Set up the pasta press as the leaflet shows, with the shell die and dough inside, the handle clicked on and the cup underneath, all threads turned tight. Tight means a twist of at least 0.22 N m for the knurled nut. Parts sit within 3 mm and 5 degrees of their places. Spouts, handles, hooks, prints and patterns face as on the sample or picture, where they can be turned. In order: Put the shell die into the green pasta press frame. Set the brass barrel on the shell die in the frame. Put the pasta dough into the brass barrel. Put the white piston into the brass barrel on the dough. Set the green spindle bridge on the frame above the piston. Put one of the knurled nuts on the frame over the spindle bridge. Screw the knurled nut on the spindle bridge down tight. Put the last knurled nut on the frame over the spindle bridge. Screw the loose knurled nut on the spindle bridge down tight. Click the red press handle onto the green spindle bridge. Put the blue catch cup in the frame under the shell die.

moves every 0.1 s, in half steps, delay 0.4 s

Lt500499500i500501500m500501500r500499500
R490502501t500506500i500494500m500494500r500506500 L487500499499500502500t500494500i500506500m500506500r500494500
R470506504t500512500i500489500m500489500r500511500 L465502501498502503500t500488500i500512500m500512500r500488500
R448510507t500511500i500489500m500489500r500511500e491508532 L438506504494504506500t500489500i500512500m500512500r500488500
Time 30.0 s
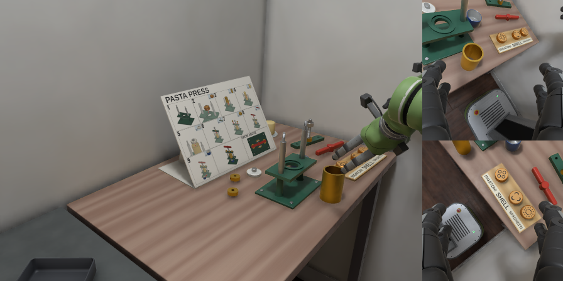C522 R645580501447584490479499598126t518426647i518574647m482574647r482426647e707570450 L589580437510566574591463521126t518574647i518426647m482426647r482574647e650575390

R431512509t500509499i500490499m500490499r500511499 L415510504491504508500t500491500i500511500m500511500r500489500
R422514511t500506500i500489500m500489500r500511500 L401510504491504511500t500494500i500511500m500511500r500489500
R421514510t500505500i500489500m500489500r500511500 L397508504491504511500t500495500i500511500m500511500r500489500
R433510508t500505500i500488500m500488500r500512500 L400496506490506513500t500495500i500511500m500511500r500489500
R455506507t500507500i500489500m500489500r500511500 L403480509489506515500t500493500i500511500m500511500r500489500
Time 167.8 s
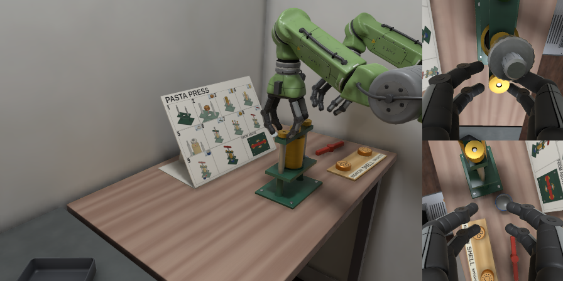C522 R584575505461588474445500583039t518473647i518527646m482527646r482473646e655540463 L543577464500600500576500435026t518521647i518479647m482480646r482528647e584538403

L494498469
L496498475
L500498488
hold
Lt500497500m500502500r500498500
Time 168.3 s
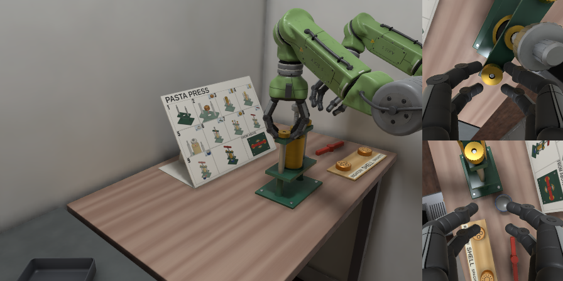C522 R584575505461588474445500583039t518473647i518527646m482527646r482473646e655540463 L544578459500600500598500480029t518523647i518477647m482478646r482521646e585542400

Lt500491500m500508500r500493500
Lt500496499i500505499m500505499r500496499
Lt500484493i500526490m500522490r500478491
Lt500472484i500543476m500536477r500464478
Lt500468481i500547470m500537474r500463475
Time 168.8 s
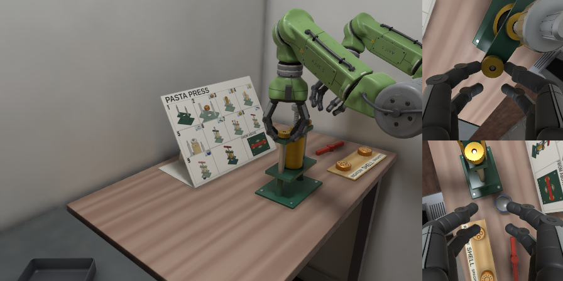C522 R584575505461588474445500583039t518473647i518527646m482527646r482473646e655540463 L543578457500600500598500479029t518522647i518477647m482479646r482521646e585542398

L501498498500502500500t500468481i500546470m500528480r500471480
L498496499500516500500t500466480i500548468m500529480r500470479
L496496500500530500500t500467480
L496496500500538500500
L495496502502538501500
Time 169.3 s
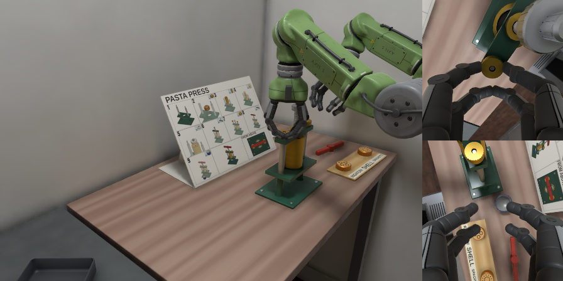C522 R584575505461588474445500583039t518473647i518527646m482527646r482473646e655540463 L543578457500600500598500479023t519518646i518479646m482496640r482505640e585542398

L495496502502538501500
L496496500500538500500
L496496500500528500500
L496496495500518500500
Li501544470m500529479
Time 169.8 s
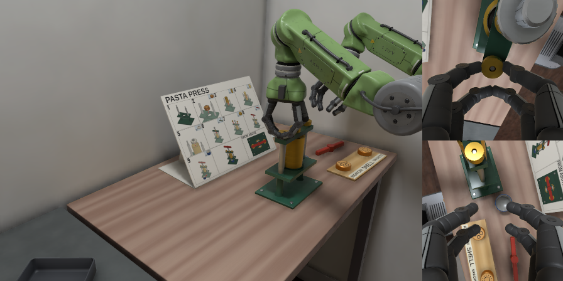C522 R584575505461588474445500583039t518473647i518527646m482527646r482473646e655540463 L542578457500600500588500453023t520518646i518479646m482496640r482505640e585541398

hold
hold
hold
L493498492500516500500t498469482i501545470
L491498492500532500500i501545469
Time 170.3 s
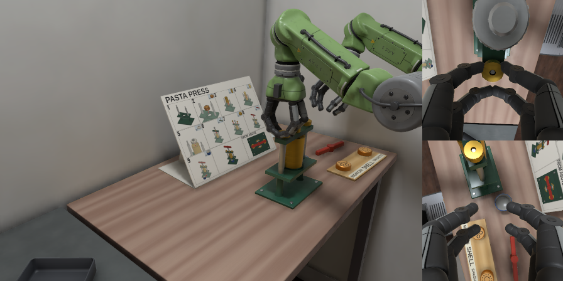C522 R584575505461588474445500583039t518473647i518527646m482527646r482473646e655540463 L542578459500600500578500437019t520517645i518482645m482496640r482505640e585540399

L490496494500538500500i501545470
Re498502503 L490496494500538500500i502545470e496480500
L490498494502538501500i502544470
L488498493502538501500i502544469
L486496492499530502500
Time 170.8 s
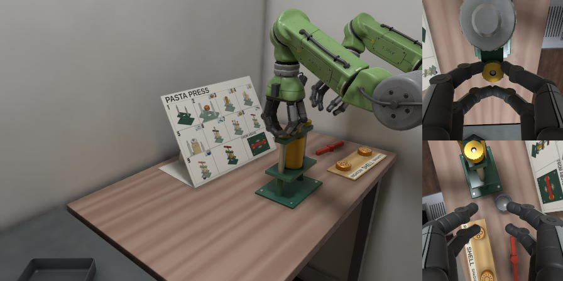C522 R584575505461588474445500583039t518473647i518527646m482527646r482473646e655540463 L542578459500600500567500426019t520517645i518482645m482496640r482505640e584539399

L481494489499518502500i500540472
L479494488
L479494488501502503500
hold
hold
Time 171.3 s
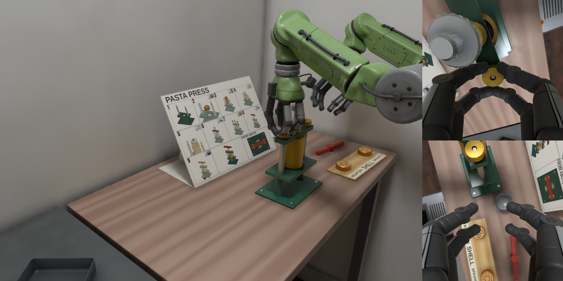C522 R585575506461588474445500583039t518473647i518527646m482527646r482473646e655540463 L543578461501600500541499409008t520511643i518487644m482496640r482505640e584536399

Lt499480489i500531481m500523485r500477485
Lt500493497i500512495m500509496r500491496
Lt500501500i500499500m500500501r500500501
Lt499501500i500499500m500499500r500501500
Lt499501499i500499499m500499499r500501499
Lt499500499i500500499m500499499r500501499
Lt499502499i500498499m500493501r500507501
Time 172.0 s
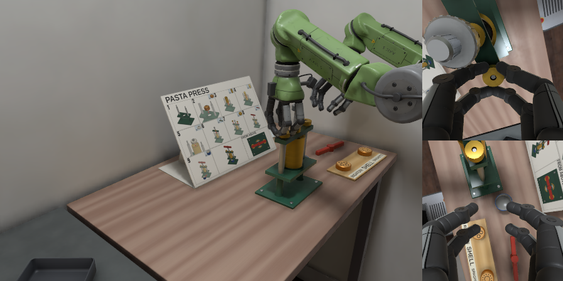C522 R584575505461588474445500583039t518473647i518527646m482527646r482473646e655540463 L543578461501600500539500408009t521512643i518487644m482495640r482505641e584536399

Lt497504501i500497501m500488504r500511504
Lt497505501i500497501m500487505r500512504
Lt498506501i500496501m500489504r500510503
Lt499504501i500498501r500507502
Lt500500501m500496502
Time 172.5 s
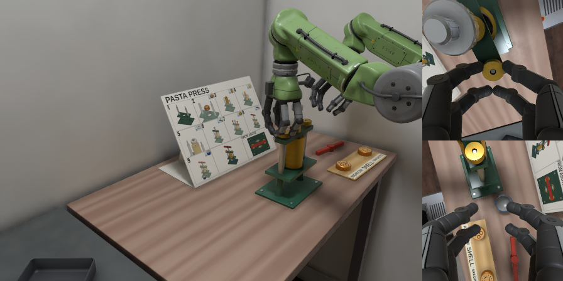C522 R584575505461588474445500583039t518473647i518527646m482527646r482473646e654540463 L540577460500600500539500408025t521520645i518479645m482492641r482509641e584536399

Lm500498501
hold
Lm500499500
L500500496500498500500
L501500494500484500500
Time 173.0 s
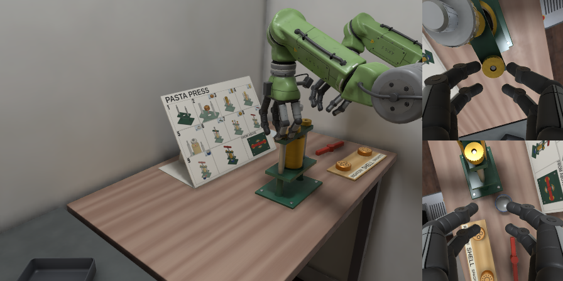C522 R584575505461588474445500583039t518473647i518527646m482527646r482473646e655540463 L540577459500600500539500408035t518526646i518475647m482477646r482523646e584536399

L502498492500470500500
L504498493500464500500
L507500492500464500500
L505500491500464500500
L504498493500466500500
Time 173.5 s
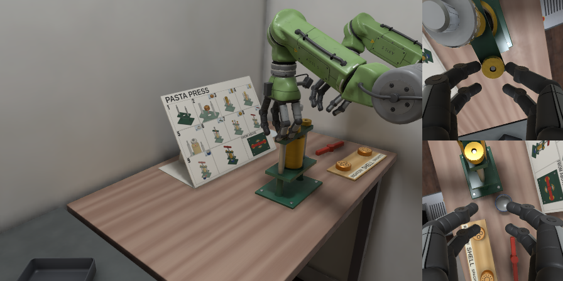C522 R584575505461588474445500583039t518473647i518527646m482527646r482473646e655540463 L540578459500600500544500410033t518525647i518476647m482475647r482524646e584536399

L504498493500466500500
L507500495500464500500
L507498495500464500500
L507498495500464500500
L505498496500464500500
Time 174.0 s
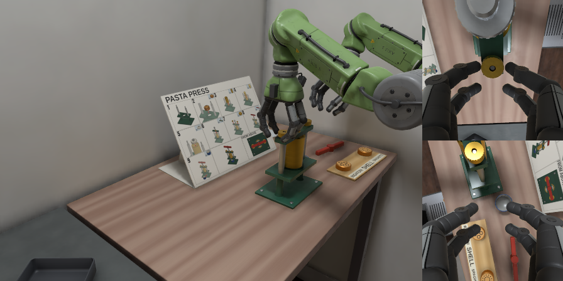C522 R584575505461588474445500583039t518473647i518527646m482527646r482473646e655540463 L541578458500600500571500430033t518525647i518476647m482475647r482524646e584538398

L505498496500466500500
L505498496500466500500
L506498497500468500500
L506498497500480500500
hold
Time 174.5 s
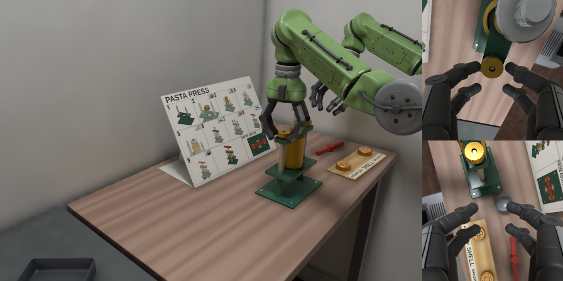C522 R584575505461588474445500583039t518473647i518527646m482527646r482473646e655540463 L542578457500600500591500459033t518525647i518476647m482475647r482524646e585541398

hold
L499498497500500500500t500497500i500503500m500503500r500498501
Lt500492500i500509500m500509500r500493501
Lt500488500i500512500m500512500r500489500
Lt500496499i500507498m500507498r500493498
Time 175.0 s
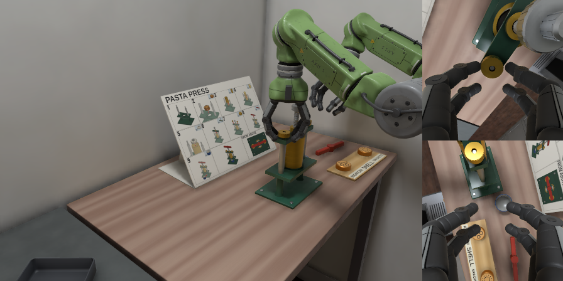C522 R584575505461588474445500583039t518473647i518527646m482527646r482473646e655540463 L543578456500600500598500479033t518525647i518476647m482475647r482524646e585542397

Lt500483492i500526488m500522489r500477489
Lt500470483i500543473m500536476r500464476
L501498498500502500500t500465479i500548466m500537472r500463472
L501498498500512500500m500531477r500470477
L498496499500526500500t500463478i500550465m500533476r500467476
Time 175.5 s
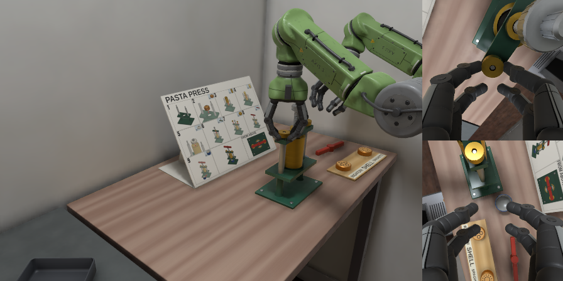C522 R584575505461588474445500583039t518473647i518527646m482527646r482473646e655540463 L543578456500600500598500480025t518520647i518479648m482486646r482514646e585542398

L496496500502532501500t500464479m500533477r500468477
L496496500502530501500
L498496499500524500500
L498496499500518500500
hold
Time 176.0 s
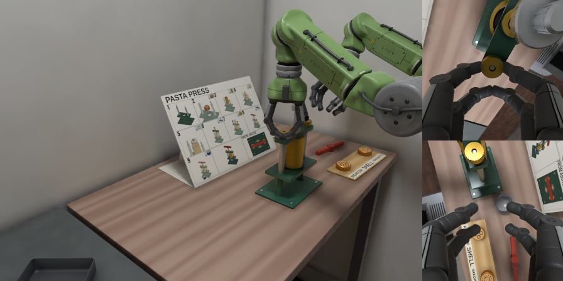C522 R584575505461588474445500583039t518473647i518527646m482527646r482473646e655540463 L542578457500600499595500467021t519518646i518481646m482496640r482505640e585541398

hold
Lt499472486i500541477m500526483r500474483
Lt499490497i500516495m500510496r500490496
Lt500501500i500500501m500500501r500500501
L501498498t500501500i500499500m500499500r500501500
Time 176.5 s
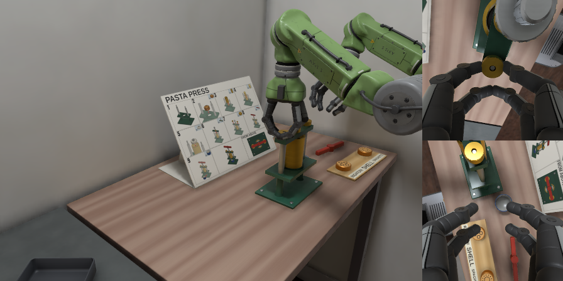C522 R584575505461588474445500583039t518473647i518527646m482527646r482473646e655540463 L542578457500600499589500454021t520518646i518481646m482496641r482505641e585541398

Lt500501499i500499499m500499499r500501499
Lt500501499i500498499m500499499r500501499
Lt499504500i500496500m500493501r500507501
Lt499505500i500496500m500487503r500511503
Lt499503501i500498500m500486504r500512504
Lt499500500m500489503r500510503
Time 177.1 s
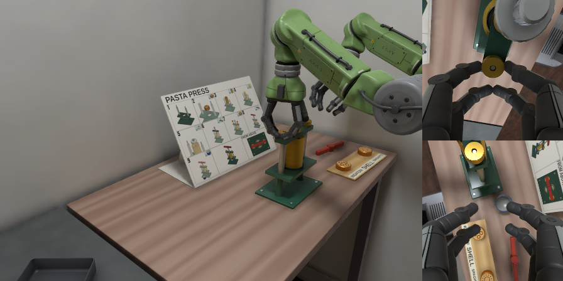C522 R584575505461588474445500583039t518473647i518527646m482527646r482473646e655540463 L542578457500600500588500453027t520521646i518478647m482493642r482508642e585541398

Li500501500r500507502
Lm500496501
hold
hold
R495494493504494498500t500502500i500498500m500498500r500502500 L501478498
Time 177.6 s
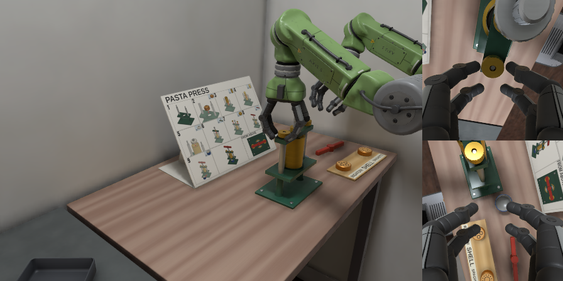C522 R584575505461588474445500583039t518473647i518527646m482527646r482473646e655540463 L542578457500600500588500453034t519525646i518475647m482479646r482521646e585541398

R489492487507486495500t500506499i500493499m500493499r500507499 L498458496t500503500i500497500m500496500r500504500
R481488480511480493500t500501500i500498500m500499500r500501500 L475452483t500509500i500491500m500491500r500510500
R476486477515474490500 L448458466t500513500i500487500m500487500r500514500
R474484474518472489500i500502501e463490500 L426484456
R472484473517470491500 L411512450r500506500
R474484474515470490500i500501500 L409526446
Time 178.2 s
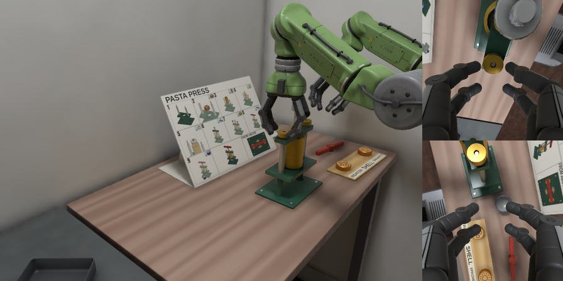C522 R583574504464590474441499581035t518475646i518526646m482525646r482475646e653539463 L541573457500600500588500453034t519525646i518475647m482475647r482524646e584537398

R474484476516472488500 L411524447
R475486475516472488500e465472489 L412524448
R476484473515470490500e467468486 L417522451
R476484473517470491500e467470486 L435518461
R475486475517470491500e467474486 L456512473
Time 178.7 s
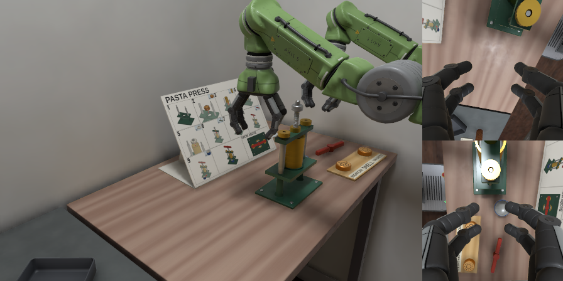C522 R576571498479596480421495561035t518474647i518526647m482526646r482474646e644535462 L521571446501600500588499453059t519538646i518463647m482463646r482537646e574534395

R475490475515470490500e468478484 L478504485
R479502476515472490500e470486483
R485524482511480493500e480504486 L505498498
R493544489507488495500
R498546495
